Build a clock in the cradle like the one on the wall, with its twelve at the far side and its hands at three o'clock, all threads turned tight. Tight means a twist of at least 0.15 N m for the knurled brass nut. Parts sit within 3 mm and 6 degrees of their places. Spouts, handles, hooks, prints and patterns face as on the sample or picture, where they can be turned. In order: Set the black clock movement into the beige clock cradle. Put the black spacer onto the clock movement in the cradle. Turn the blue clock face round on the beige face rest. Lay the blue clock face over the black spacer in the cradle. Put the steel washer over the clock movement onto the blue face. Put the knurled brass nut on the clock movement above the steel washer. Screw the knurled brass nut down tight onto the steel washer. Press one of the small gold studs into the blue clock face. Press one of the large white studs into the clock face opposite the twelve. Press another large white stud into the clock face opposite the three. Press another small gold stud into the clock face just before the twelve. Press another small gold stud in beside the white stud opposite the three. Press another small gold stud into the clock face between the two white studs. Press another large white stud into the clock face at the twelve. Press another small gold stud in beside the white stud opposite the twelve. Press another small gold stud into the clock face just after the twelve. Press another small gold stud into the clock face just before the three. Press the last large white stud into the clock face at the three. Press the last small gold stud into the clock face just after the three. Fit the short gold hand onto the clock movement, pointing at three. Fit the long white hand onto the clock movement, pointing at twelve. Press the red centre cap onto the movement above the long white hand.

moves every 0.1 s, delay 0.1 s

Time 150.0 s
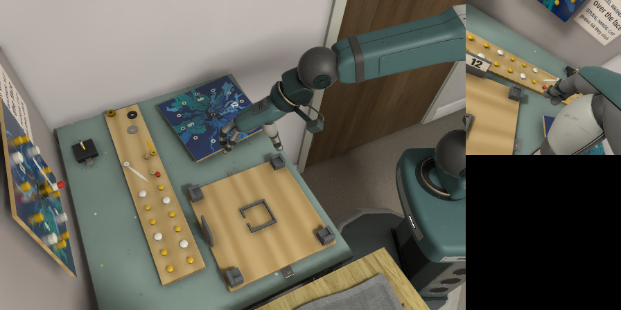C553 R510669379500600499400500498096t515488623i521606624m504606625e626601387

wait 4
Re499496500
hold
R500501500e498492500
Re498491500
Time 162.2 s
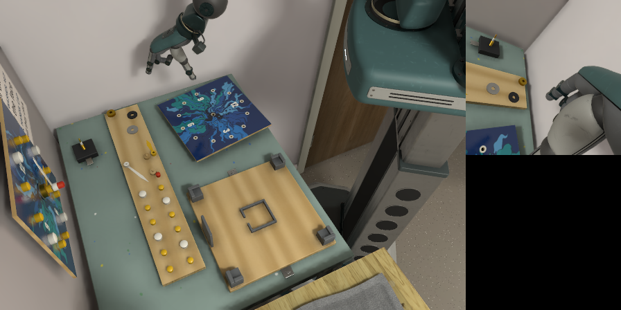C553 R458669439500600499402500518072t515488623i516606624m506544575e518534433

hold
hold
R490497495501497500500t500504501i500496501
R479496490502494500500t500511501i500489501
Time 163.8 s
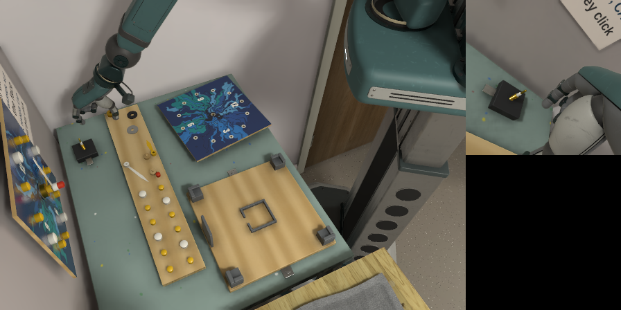C553 R410689416498599514402501479047t515505624i516589625m506544574e499572420

R473526487502495502500
R482520491502496501500
R491511495501498501500
hold
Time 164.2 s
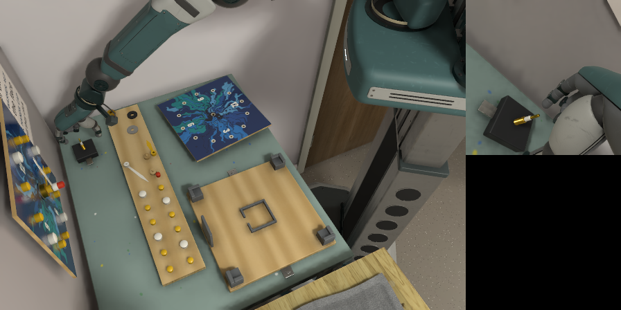C553 R398699410496598517404501471047t515504624i516589625m506544574e499596417

hold
hold
R500507501
R499513501t500501500i500498500
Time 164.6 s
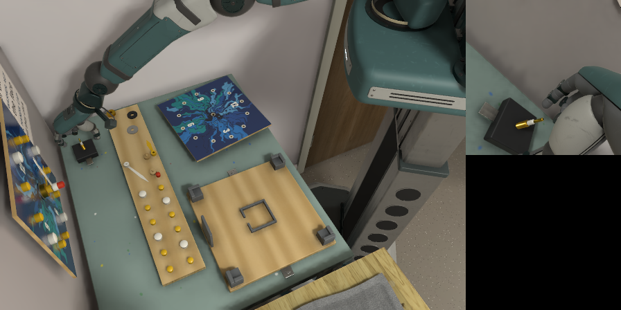C553 R397700409495598517404500470047t515504624i516589625m506544574e499598417

R499515501t500506500i500494500m500500499
R500512500t500505500m499500500
R501507500t500505500i500494500m500499500
Rt500504500i500495500m500500501
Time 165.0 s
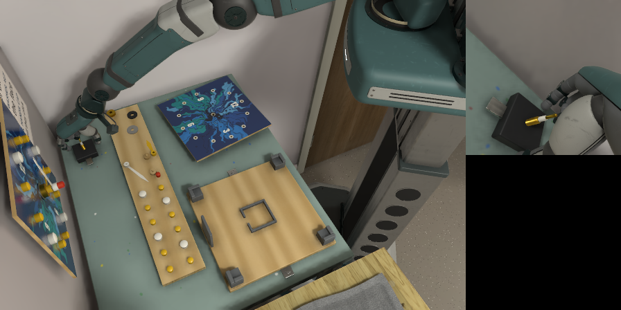C553 R397706410495598517404500471041t515508624i516584625m506544574e500606417

Rt500504500i500495500
R500500500t500504500i500495500
Rt500502500i500497500m500500499
Rt500506500i500494500m500500497
Rt500510499i500490499
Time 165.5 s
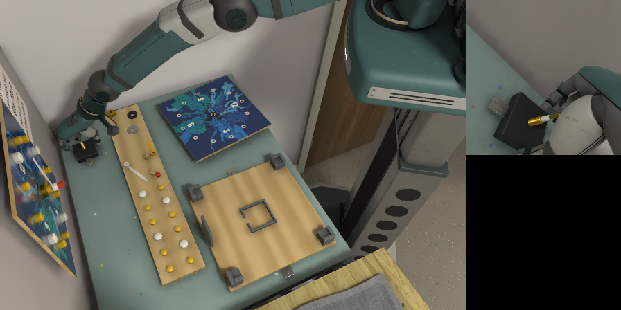C553 R397707410495598517404500471036t515511624i516580625m506544575e501607417

R500500500499502500500m500500497
R500500502493509499500t501512499i501489499m500500497
R501500503487518498500m500500497
R501500504484522498500m500500497
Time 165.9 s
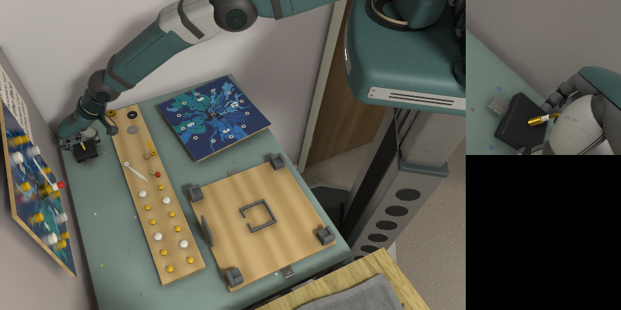C553 R397707410496599514403500476034t515512624i515579625m506544571e501607417

R502501504483523499500i501488499m500500497
R503501504483523501500
R504501504483523502500m500500497
R504501503483522503500
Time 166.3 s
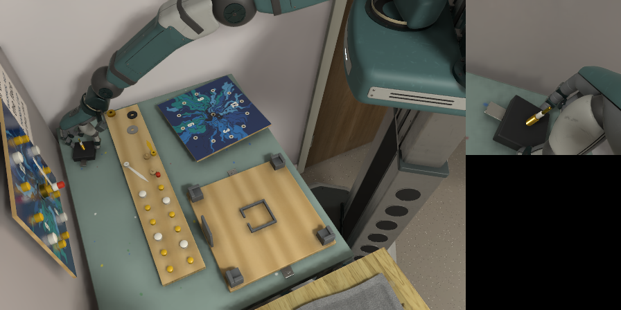C553 R398707410498599490401499510034t515512624i515579625m506544567e500604419

R504502502485519504500t501508499i501491499
R503501501491511503500t500503500i500497500m500500501
R501499500t500499500i500501500m500500502
R500492500501499499500t500497500i500503500
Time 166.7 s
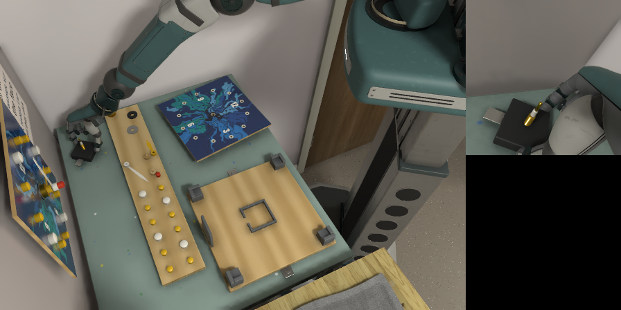C553 R399707410489595471407500536035t515512624i515579626m506544565e499600420

R499485499504496499500t500499500i500501500
R497486497509488498500t500498500i500502500
R496493494514481496500t500494500i500508500m500500502
R496498492517477496500m500500505
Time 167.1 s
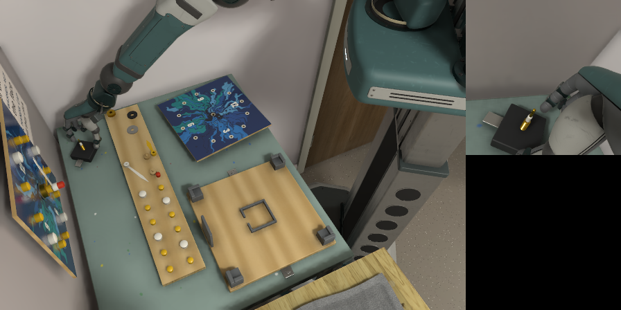C553 R399702410492597477404499528038t515510624i515582626m506544567e499596420

R497500493516478497500m500500505
R499501496510486499500m500500504
Rm500500503
hold
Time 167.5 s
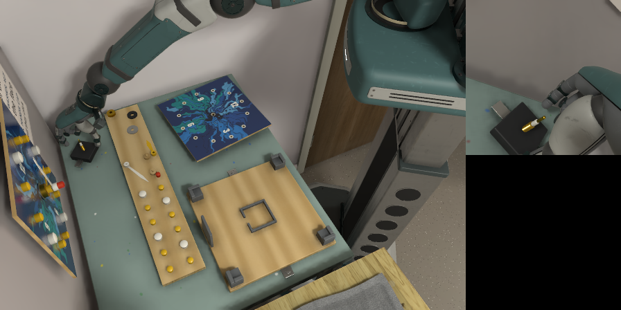C553 R398702408500600497400500499047t515504624i515589626m506544572e499600418

hold
R500504499500500500500
R500509498t500501500
R500511498t500505500i500496500m500500499
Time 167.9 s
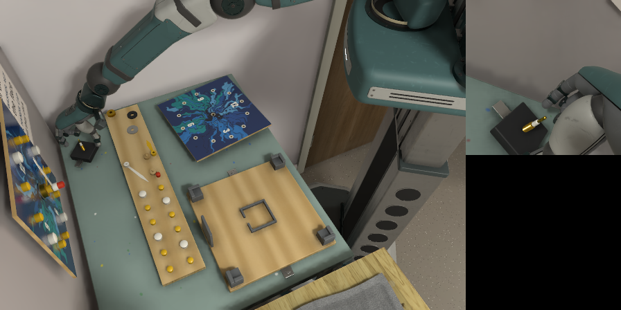C553 R398703408500600497400500499048t515504624i515589626m506544574e499601418

R499509499m500500501
R500505500500500500500t500505500i500496500
Rt500505500i500496500m500500501
R500500500i500496500
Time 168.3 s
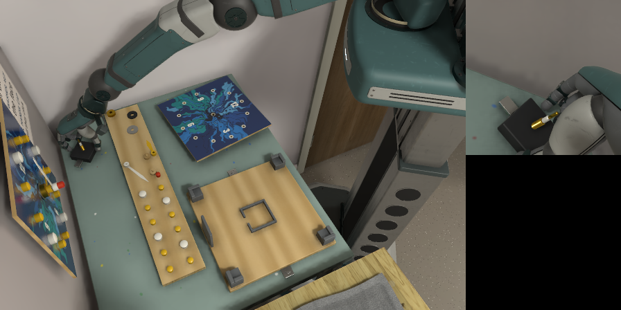C553 R398707408500600497400500499041t515508624i515585626m506544575e500606417

Rt500504500i500496500
Rt500504500i500495500
Rt500499500i500499500
Rt500503500i500496500m500500499
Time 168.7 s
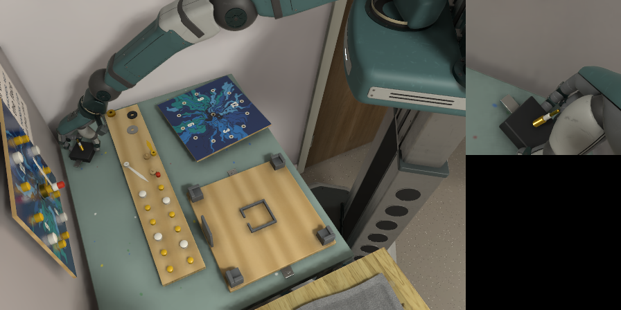C553 R398707408500600497400500499036t515512624i515582626m506544575e500607417

Rt501508499i501492499m500500497
Rt501511499i501490499
R500500500499502500500m500500497
R500500502493510501500t500512499i500489499m500500497
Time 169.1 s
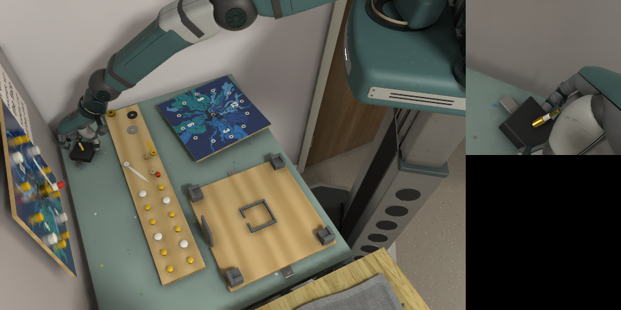C553 R398707408500600497400500499034t515513624i516580625m506544572e500607417

R501500503486519502500m500500497
R503501504482524503500t501512499m500500497
R504502504481525505500i501489499m500500497
R504502503480524508500
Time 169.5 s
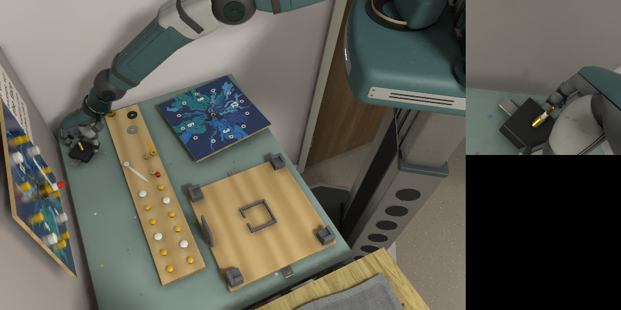C553 R398707408495598480403500523034t515513624i515580625m506544569e500603419

R504502503480523510500m500500497
R504503503479521512500
R505503502479519514500t501511499m500500497
R505504501480516515500
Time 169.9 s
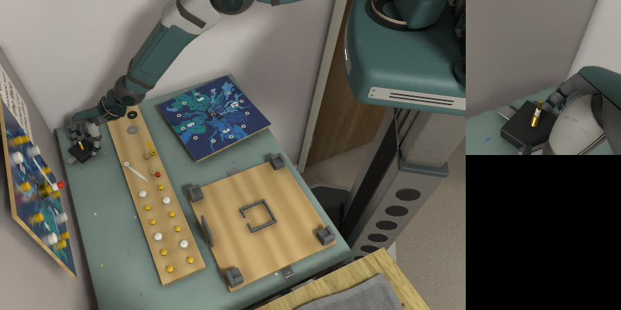C553 R398707408471585457416499554034t515513624i515580625m506544565e499599420

R504504501482513515500t501508499i501491499m500501499
R503503501489507510500t500503500i500497500m500500501
R501500500t500499500i500501500
R500493500501499499500t500497500i500503500
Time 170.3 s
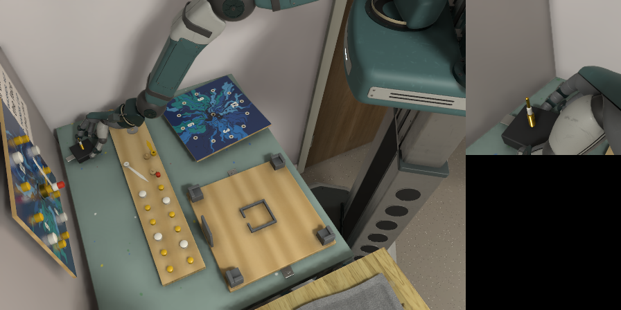C553 R399707408448565445428500569034t515513624i515580625m506544564e500603420

R499487500505497496500t500499500i500501500
R497486499513491489500t500498500i500502500
R495489499522484483500t500492500i500508500m500500503
R494492499526478482500m500500506
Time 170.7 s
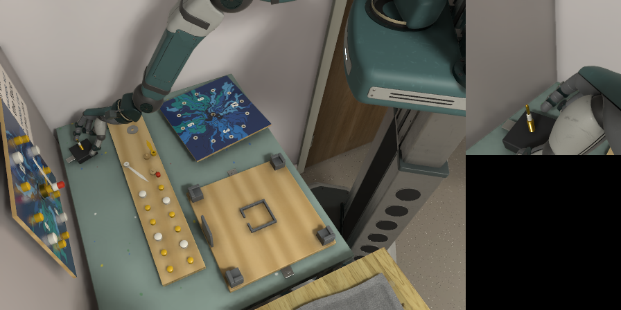C553 R399704409456574449424499565037t515511624i515583625m506544565e499597420

R495495498527474483500m500500506
R495497498527471487500m500500506
R496499498526469491500
R497500498525468495500
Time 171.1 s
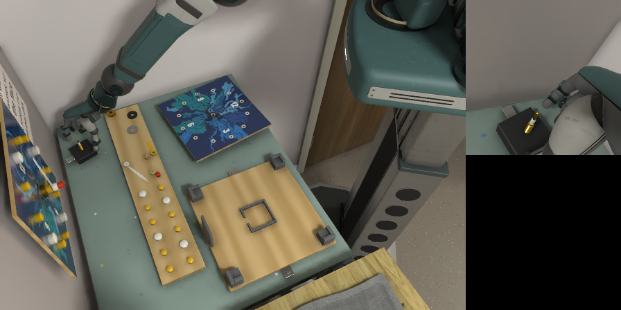C553 R398702409490596474405499531048t515503624i515590625m506544571e498595419

R497499497525467498500m500500501
R497500497523469501500
R498501497519474502500
R499501498511485502500
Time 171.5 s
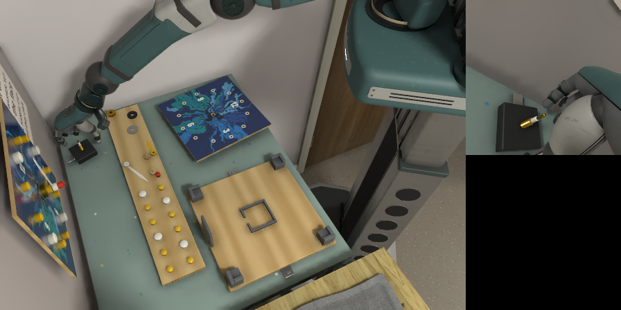C553 R397702409498600508401499484049t515503624i515590625m506543574e499601417

R500500499504494501500
hold
hold
R498504500t500499500i500501500
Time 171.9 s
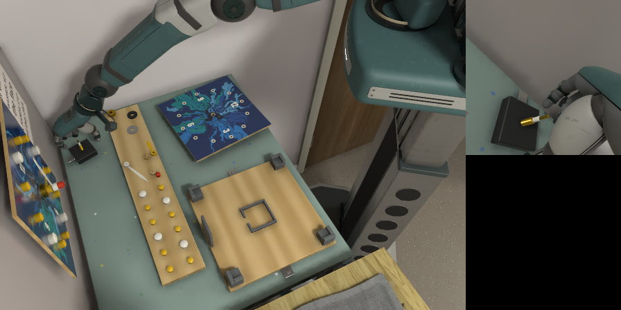C553 R397702409495598518405500470049t515503624i515590625m506543574e499601417

R496509501t500502500i500499500
R497511501t500506500i500495500m500500499
R499509500i500496500m500500501
R501505500t500505500i500495500
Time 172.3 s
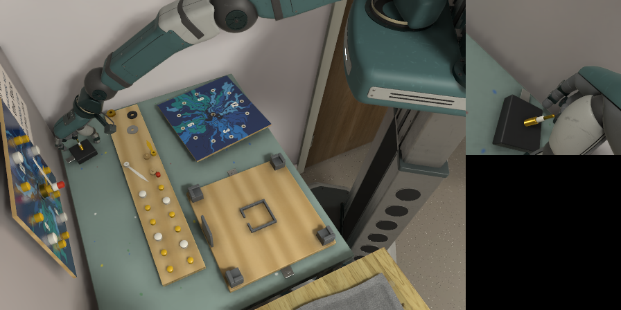C553 R396705409495598518405500470046t515505624i515589625m506544574e501608417

R501502500t500505500i500495500m500500501
Rt500505500i500495500
Ri500495500
Ri500497500m500500499
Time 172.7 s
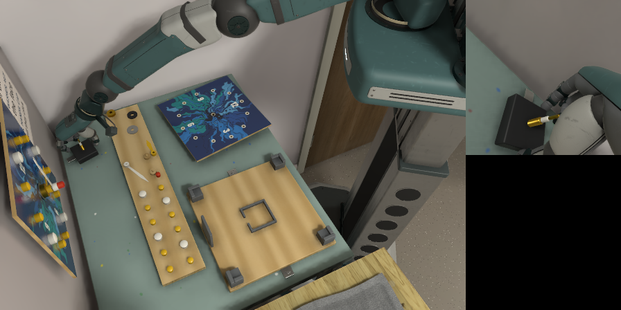C553 R396707409495598518405500470038t515510624i515584625m506543575e501610417

Rt501507500i501493500m500500497
Rt501510499i501490499
R500500501499502500500m500500497
R500500502493510499500t500511499i501489499m500500497
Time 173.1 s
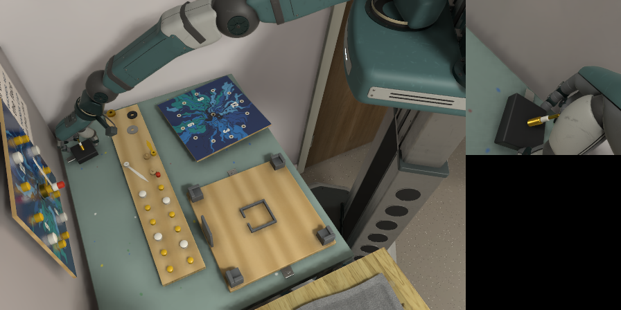C553 R396707409495598517405500470036t515512624i515582625m506544572e501610417

R501500503486519498500i501489499m500500497
R502501504483524498500m500500497
R502501504482525499500m500500497
R503501504482525501500
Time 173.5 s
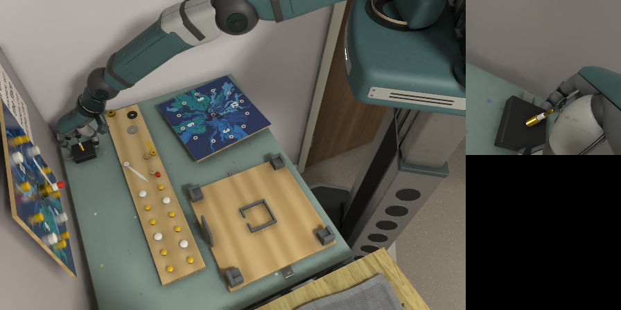C553 R396707410500600498400500498036t515512624i515582625m506544568e501610418

R504501504482525503500m500500497
R505501503481524505500
R505502502481523507500m500500497
R505502502481521508500
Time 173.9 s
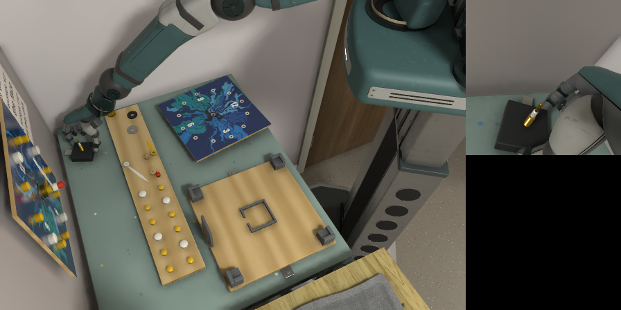C553 R398707410489595472406499535036t515512624i515582625m506544565e499602420

R505501502483518508500
R503501501490511506500t501511499m500501499
hold
R500501500
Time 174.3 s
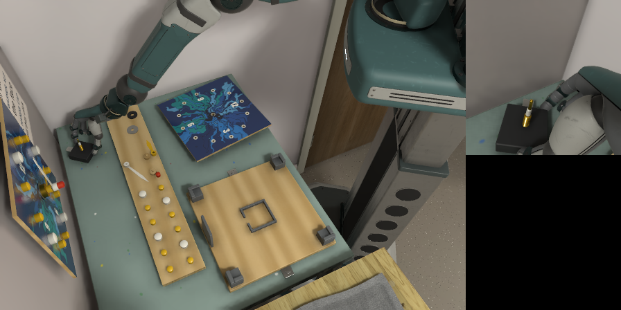C553 R399707410473586458416500554035t515512624i515581625m506544563e499599420

R500500500500500500500
R501499500
R509492496500499499500
R519484491500498499500
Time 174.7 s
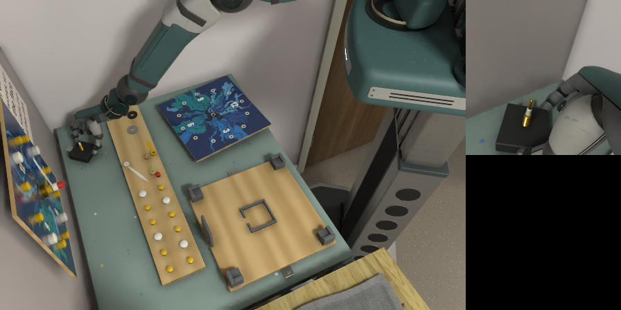C553 R399707410473586458416500554036t515513624i515581625m506545563e499599420

R531480486501497500500
R540480481501496500500
R545482478501495499500
R547486477501495499500
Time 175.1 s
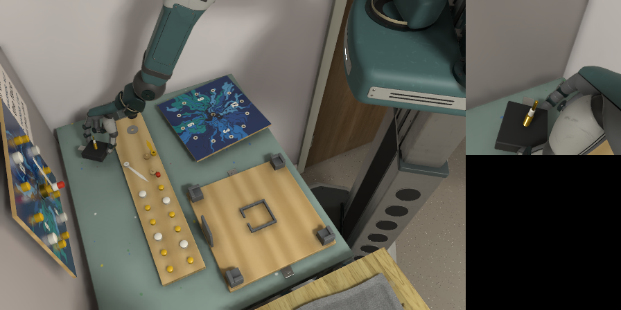C553 R414698404475587457413499550036t515512624i515581625m506545563e498581418

R548489476501494499500
R549491476501494499500
R549493475501494498500
R548494475501493498500
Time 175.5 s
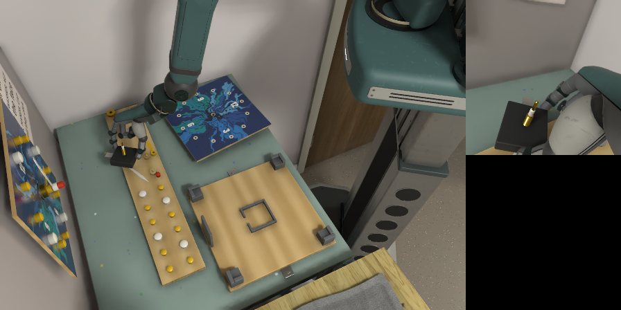C553 R435694395479588457409499542036t515512624i515581625m506545563e501567413

R549495475501493499500
R549497475501492499500
R549498475501492499500
R549499475501492499500
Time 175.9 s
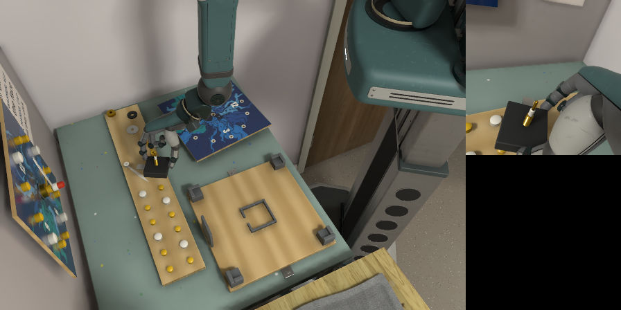C553 R456692386485589457405500532036t515512624i515581625m506545563e504560406

R549500475501491500500
R549502475501490500500
R549503475501490499500
R549504475500490499500
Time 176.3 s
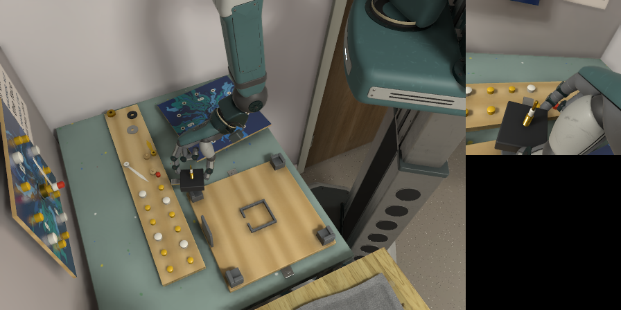C553 R478692376491590457402499519036t515512624i515581625m506545563e507558397

R549505475500489499500
R548507475501488500500
R547510476501487500500
R545512478501487500500
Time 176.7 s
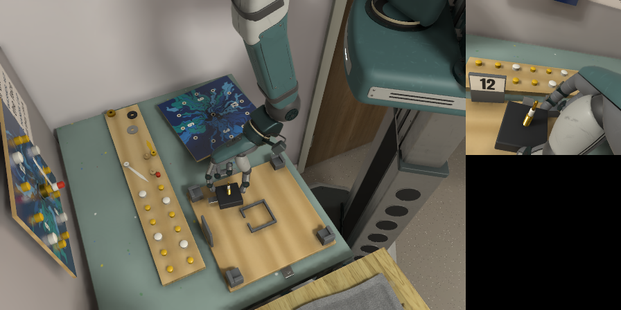C553 R499695367499590457400500502036t515512624i515581625m506545563e511562385

R537513482501489499500
R526512487500493499500
R513507493500496500500
hold
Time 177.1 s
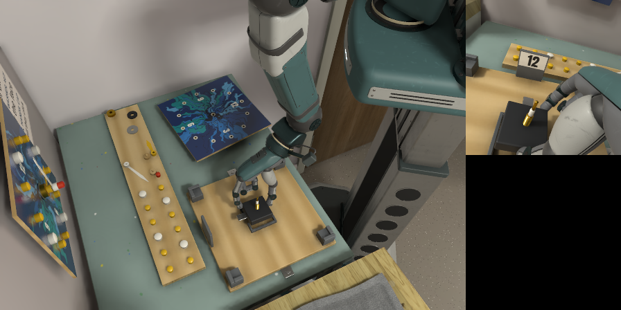C553 R513700361505591458401500488036t515512624i515581625m506545563e516569374

hold
R500500499
hold
R500503500
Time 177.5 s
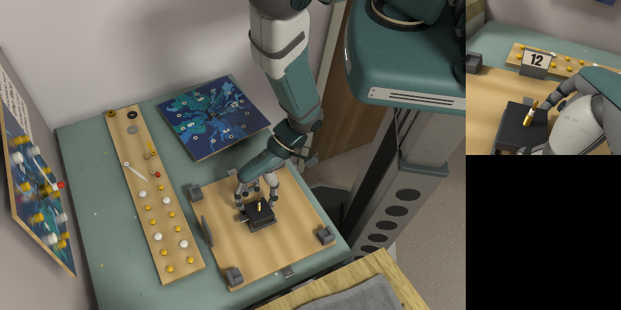C553 R513700361505591459401500487036t515512624i515581625m506545563e516570373

R500505501501499500500
R500506501
R500506501
R500506500
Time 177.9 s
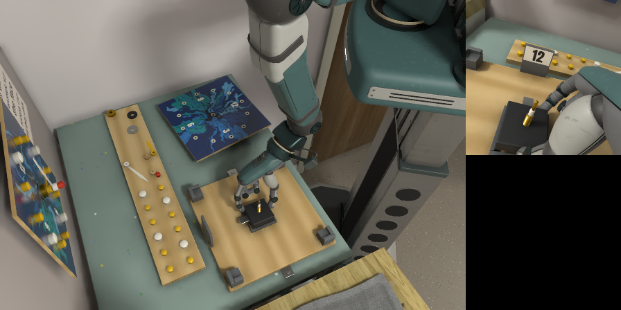C553 R513702361505591459401500487036t515513624i515581625m506545563e516572373

R499505500
hold
hold
R500501502499501500500
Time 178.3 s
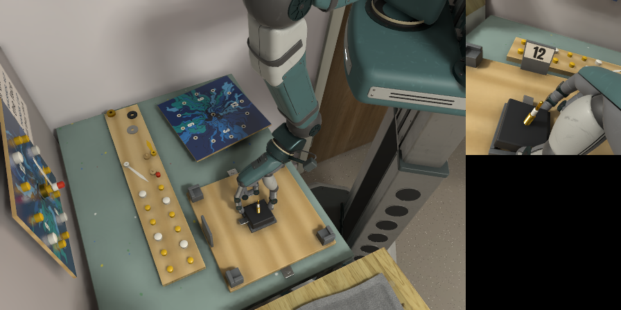C553 R513704361505591459401500487035t516513624i515581625m506545563e515573372

R499501504498503500500
hold
Rt500508500i500492500
R500501502t500503500i500497500
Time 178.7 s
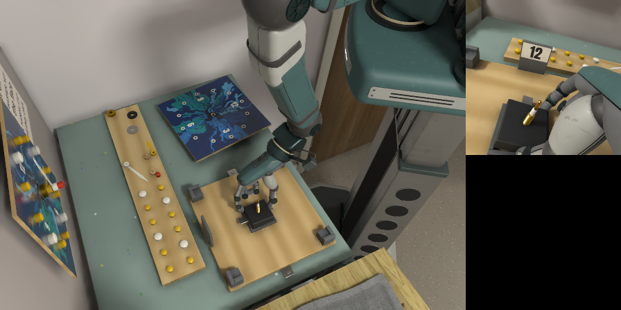C553 R513704361505590458401500489036t516512624i516581625m506545563e515574373

Rt500499500i500501500
Rt500497500i500503500
Rt500495500i500505500
Rt499492500i499508500m500499505
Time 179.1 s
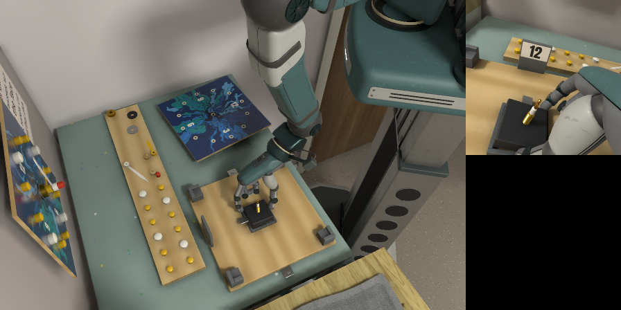C553 R513704362505591458401500489039t516510624i516584625m506545563e515574373

Rt499494500i499507500m500498507
Rt500497500i500503500m500498508
Ri500499500m500500506
R500499500m500501504
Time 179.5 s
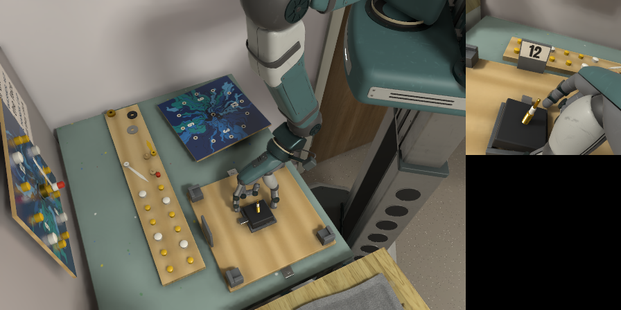C553 R513704362504591458401500489048t515504624i515591625m506542570e515575373

R500497500m500501503
R500490500
R500481500
R500473500
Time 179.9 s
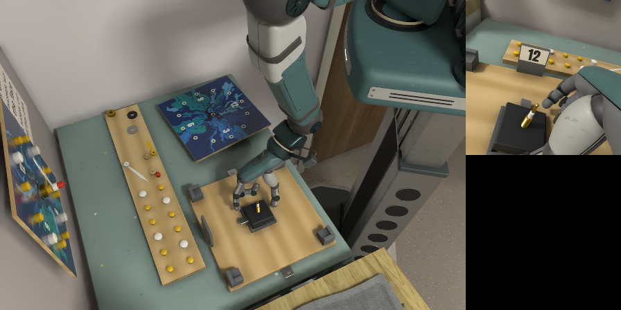C553 R513701362504591458401500489047t515504624i515589625m506543574e515573373

R500469500
R500473500
R500480500
R501490500
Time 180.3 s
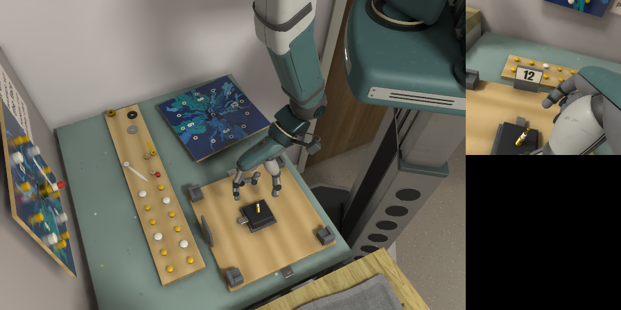C553 R513689362504591458401500489047t515504624i515589625m506543574e518560375

hold
R500500500
hold
R500502499
R501511497500499500500
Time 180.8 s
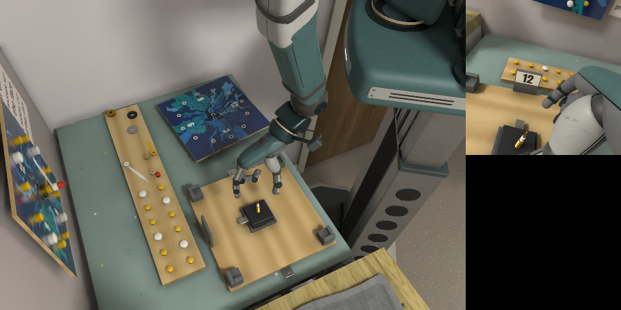C553 R513688362504591458401500489047t515504624i515589625m506543574e518557376

R501521494500498500500
R501527492500498500500
R501528493500498500500t500502500
R501523496t500506500i500496500m500500499
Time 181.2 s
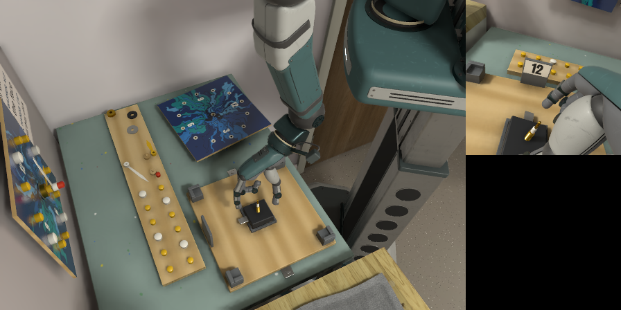C553 R513697359506591458401500487047t515504624i515589625m506543574e518565373

R501516499t500503500i500497500m500500501
R500508500t500505500i500496500m500500499
R500503500t500499500i500499500m500500501
hold
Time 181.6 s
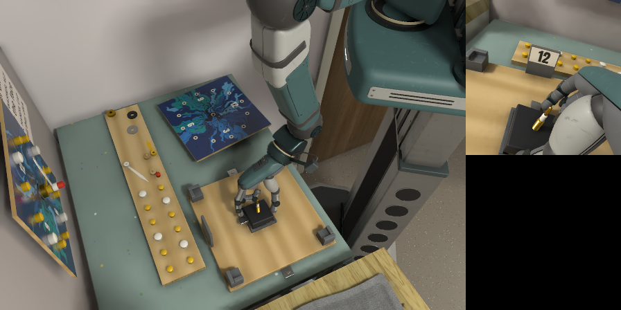C553 R514703358506590458401500486041t515509624i515586625m506543574e517573371

Rt500505500i500495500
Rt500505500
Ri500495500
Rt500499500i500495500
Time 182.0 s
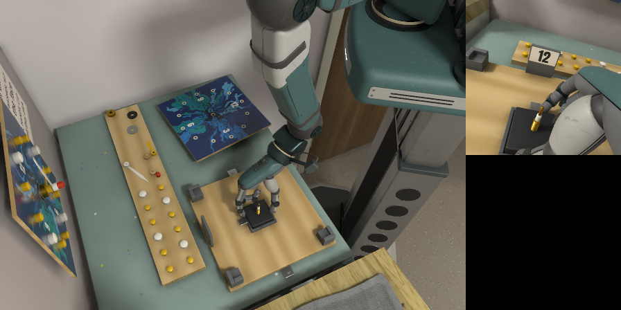C553 R514703358506590458401500486037t516510624i515582625m506543575e517573371

Rt500502500i500497500m500500499
Rt500507500i500494500m500500498
Rt500512499i501492499m500500497
Rt500512499i501491499m500500497
Rt501513499i501489499m500500497
